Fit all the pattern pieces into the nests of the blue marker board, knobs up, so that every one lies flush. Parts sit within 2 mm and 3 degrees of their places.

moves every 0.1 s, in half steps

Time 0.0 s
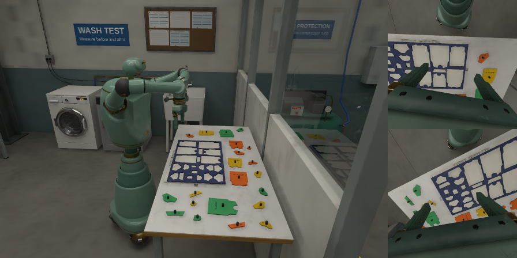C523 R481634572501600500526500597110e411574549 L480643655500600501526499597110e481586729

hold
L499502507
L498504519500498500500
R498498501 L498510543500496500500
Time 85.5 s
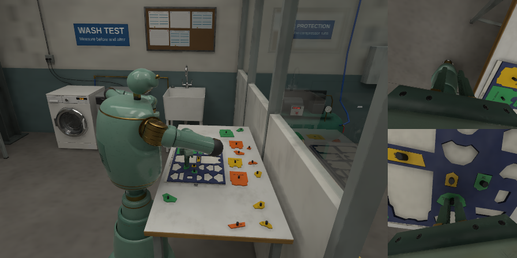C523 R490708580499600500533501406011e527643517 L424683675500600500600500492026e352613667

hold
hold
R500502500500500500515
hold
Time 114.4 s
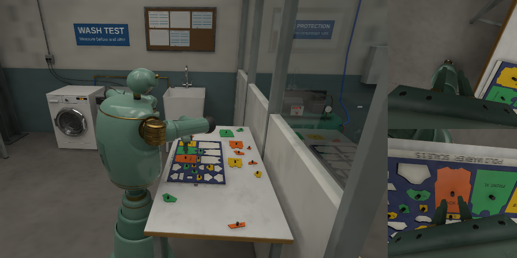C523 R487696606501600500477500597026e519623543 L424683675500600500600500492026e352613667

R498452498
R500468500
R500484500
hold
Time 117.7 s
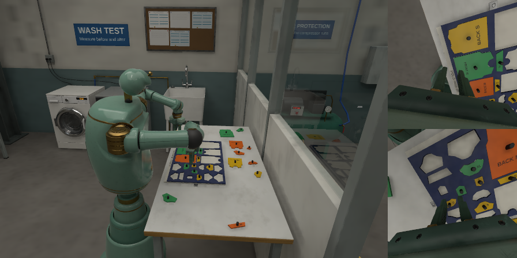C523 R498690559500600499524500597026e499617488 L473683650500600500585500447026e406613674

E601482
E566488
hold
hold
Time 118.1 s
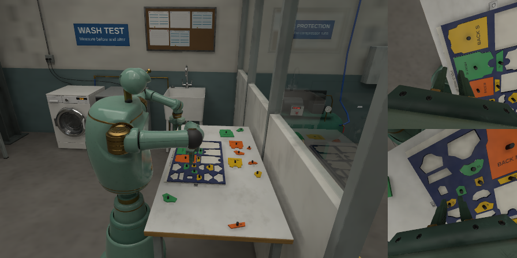C523 R498690559500600499524500597026e499617488 L473683650500600500585500447026e406613674

hold
hold
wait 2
R505500489
R512502475500502500500
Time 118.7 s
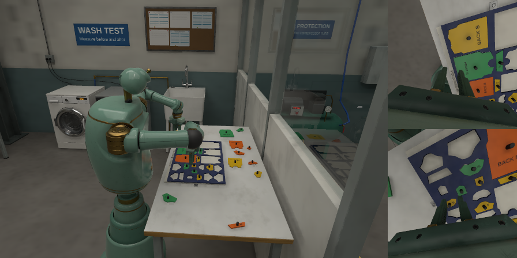C523 R499690558501600499524500597026e499617487 L473683650500600500585500447026e406613674

R525506450500504500500
R537510429500506500500
R547512409500508500500
R553514397500508500500
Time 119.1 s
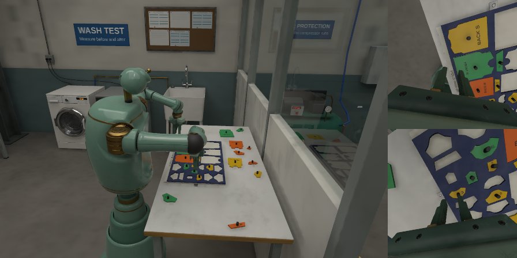C523 R506692544501600500528500596026e500618474 L473683650500600500585500447026e406613674

R555514391500510500500
R558514390500510500500
R557514392500510500500
R555514391500508500500
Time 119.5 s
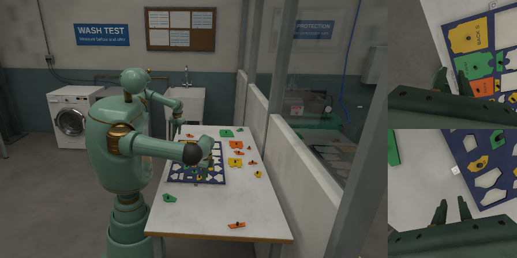C523 R518695521500600500534500594026e497620454 L473683650500600500585500447026e406613674

R558512390500508500500
R558510390500510500500
R557506392498510499500
R555502391498508499500
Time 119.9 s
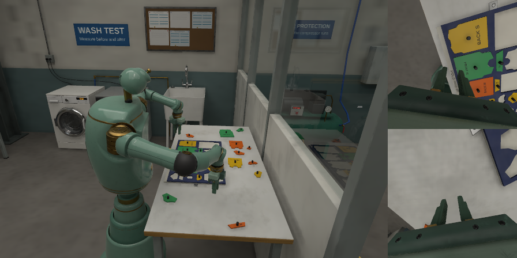C523 R531697498500600500540499591026e491621440 L473683650500600500585500447026e406613674

R557498392498508499500
R558498390500510500500
R557498392500510500500
R555500393500510500500
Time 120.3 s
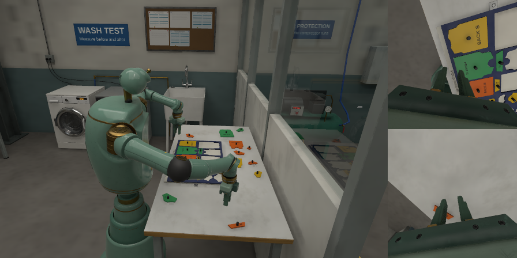C523 R541697478500600501545499589026e486622433 L473683650500600500585500447026e406613674

R548506407499508497500
R539514425499506497500
R524522456
R512524479498502499500
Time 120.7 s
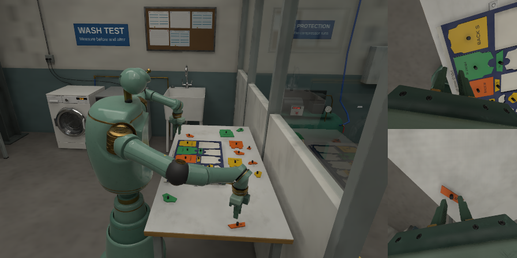C523 R551700459500600501550499587026e486625432 L473683649500600500585500447026e406613674

R504520495
R502514501
hold
R500502500
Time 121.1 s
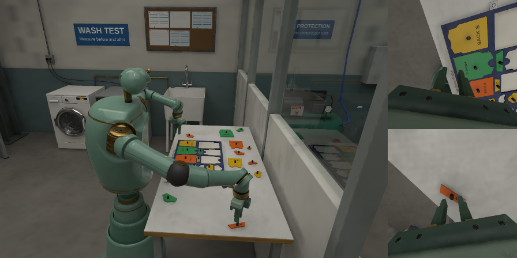C523 R551703458500600500551500586026e486627433 L473683650500600500585500447026e406613674

hold
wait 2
R499510497
R500520496
R499526497
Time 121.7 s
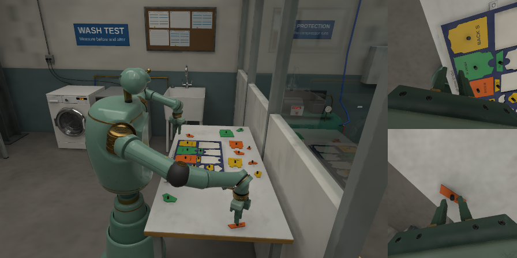C523 R551706458500600500550500586026e486628434 L473683650500600500585500447026e406613674

R501528498
R500524500
R498516499
R500506500
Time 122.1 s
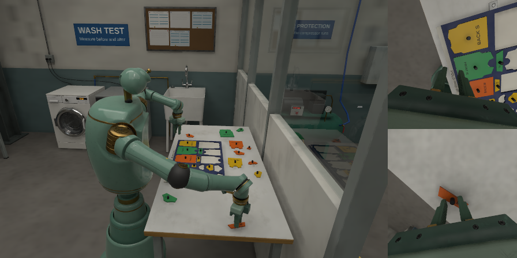C523 R552711457500600500551500586026e486631435 L473683650500600500585500447026e406613674

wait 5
R498500499
hold
hold
R498498499
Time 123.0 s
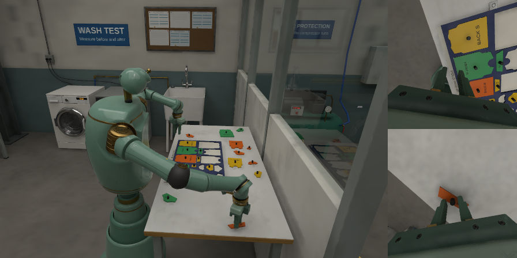C523 R552711457500600500551500586026e486631435 L473683650500600500585500447026e406613674

hold
R500498500500500500474
R500500500
hold
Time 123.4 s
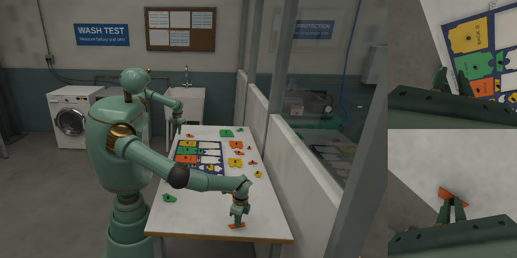C523 R551711457500600500551500586011e486631435 L473683650500600500585500447026e406613674

hold
R498496499
R498484499
R499470502500498500500
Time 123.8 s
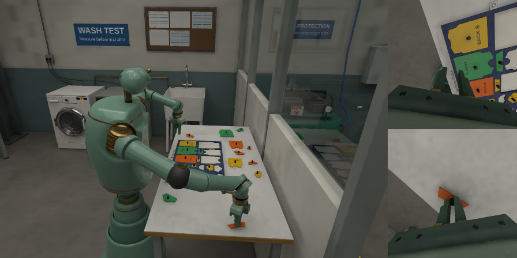C523 R551710457500600500551500586011e486631435 L473683650500600500585500447026e406613674

R496456507500490500500
R488448514500480500500
R477446529502460501500
R467452544502438501500
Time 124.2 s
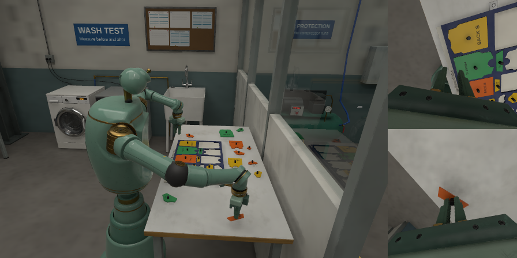C523 R549700460501600500536499593011e485626431 L473683650500600500585500447026e406613674

R459468556499420502500
R453488564499410502500
R451500568501406503500e501502503
R451500568502404501500
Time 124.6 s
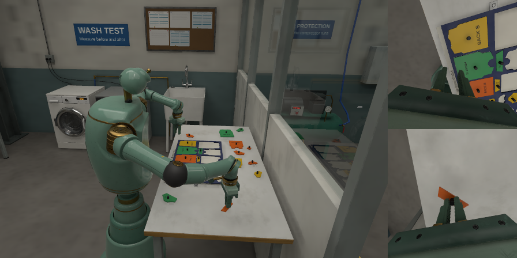C523 R540696473500600500474500597011e484625429 L473683650500600500585500447026e406613674

R451498567502406501500
R451500568502406501500
R452500566500406500500
R452500566500406500500
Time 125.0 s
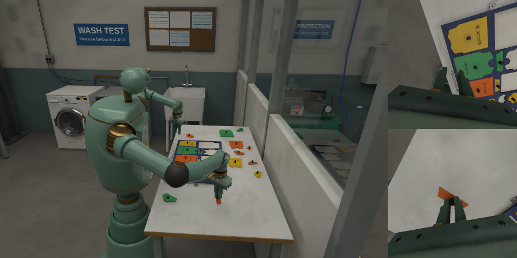C523 R530696487500600501418500557011e485627431 L473683650500600500585500447026e406613674

R451500567500406500500
R451500568500406500500
R452500566499406502500
R452500566501406503500
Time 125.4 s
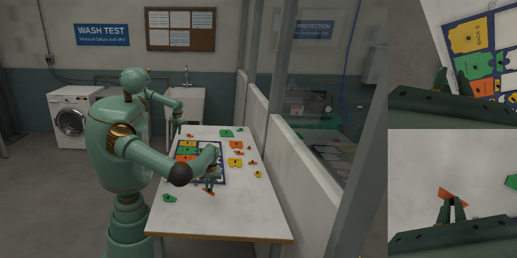C523 R520696502500600500400500491011e488630437 L473683650500600500585500447026e406613674

R452500566502406501500
R452500566501406498500
R452498566501408498500
R453498564500408500500
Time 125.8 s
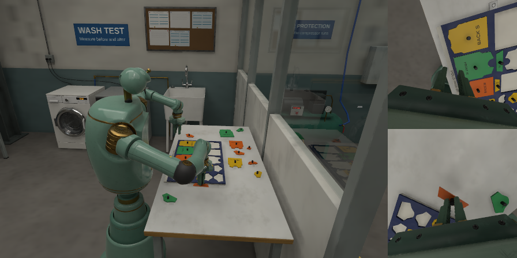C523 R510696516500600500429500429011e491633446 L473683650500600500585500447026e406613674

R452500566502406501500
R451500568502404501500
R452500566501406498500
R452498566501406498500
